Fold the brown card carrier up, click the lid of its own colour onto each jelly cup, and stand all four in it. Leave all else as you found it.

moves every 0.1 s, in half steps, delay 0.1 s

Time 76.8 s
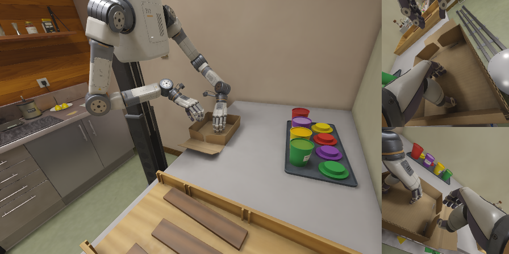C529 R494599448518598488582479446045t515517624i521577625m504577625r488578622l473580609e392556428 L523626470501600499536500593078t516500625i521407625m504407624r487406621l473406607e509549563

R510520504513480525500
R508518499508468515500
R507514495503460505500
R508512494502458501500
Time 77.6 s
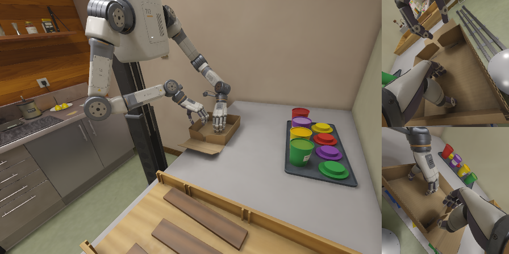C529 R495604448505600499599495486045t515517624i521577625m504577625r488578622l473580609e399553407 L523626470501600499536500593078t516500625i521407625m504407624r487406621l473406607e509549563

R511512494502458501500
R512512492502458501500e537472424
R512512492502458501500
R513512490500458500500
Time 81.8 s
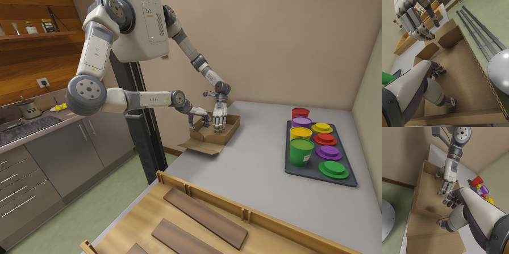C529 R494606439505600503587494548045t515516624i521577625m504577625r488578622l473580609e412534374 L523626470500600499536500593078t516500625i521407625m504407624r487406621l473406607e509549563

R476502488497542500500
R476502488497542497500
R476502488500542494500
R475502486499542492500
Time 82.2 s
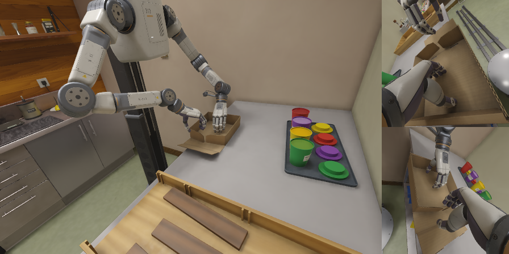C529 R489606437507600501597494522045t515516624i521577625m504577625r488578622l473580609e399538382 L523626470500600499536500593078t516500625i521407625m504407624r487406621l473406607e509549563

R474502488499540489500
R471500488499540489500e428506556
R471500488499540489500
R471502488498538487500
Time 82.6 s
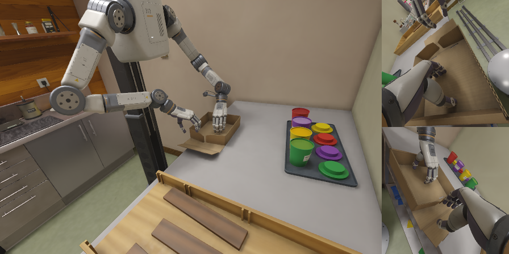C529 R483605434514599498599486495045t515516624i521577625m504577625r488578622l473580609e385539392 L523626470501600499536500593078t516500625i521407625m504407624r487406621l473406607e510549563

R471506488496538483500
R471512488494536479500
R471516488492534475500e436494593
R472520489489528470500e447492589
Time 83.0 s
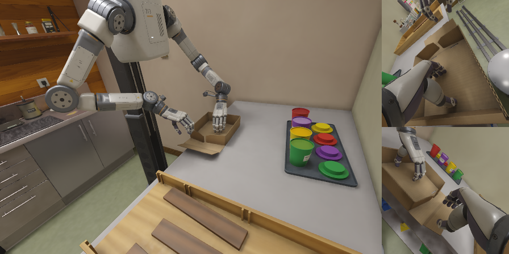C529 R477606432524597491592474471045t515516624i521577625m504577625r488578622l473580609e371538409 L523626470501600499536500593078t516500625i521407625m504407624r487406621l473406607e510549563

R474526491486522467500e465494578
R477532493483518467500e483502559
R478536495483518467500e503512537
R482544487485518468500e520524520
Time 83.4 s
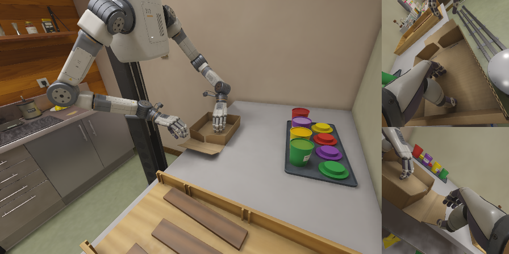C529 R471611430542588478579453462045t515516624i521577625m504577625r488578622l473580609e367538421 L523626470501600499536500593078t516500625i521407625m504407624r487406621l473406607e509549563

R489550480486516470500e529532512
R501546472490512478500e532532509
R515534471494508489500
R528520471497506497500
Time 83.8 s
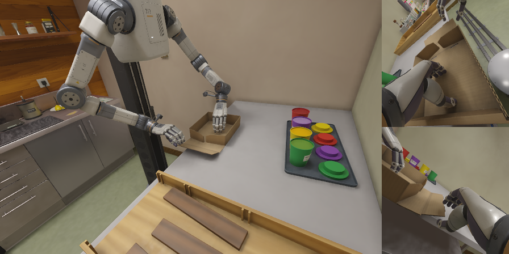C529 R469619426554577466565436459045t515516624i521577625m504577625r488578622l473580609e373544423 L523626470501600499536500593078t516500625i521407625m504407624r487406621l473406607e510549563

R532512475500504500500
R526506485
R515502492
hold
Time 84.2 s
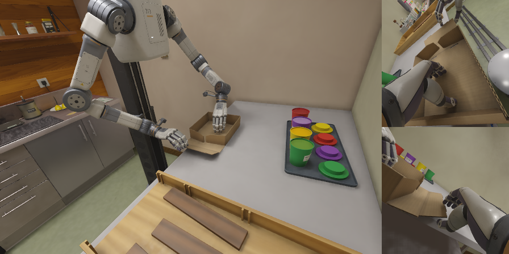C529 R473621422554576465564435458045t515516624i521577625m504577625r488578622l473580609e375546422 L523626470500600499536500593078t516500625i521408625m504407624r487406621l473406607e510549563

hold
hold
hold
R510476506500500503500
R517450514502500504500
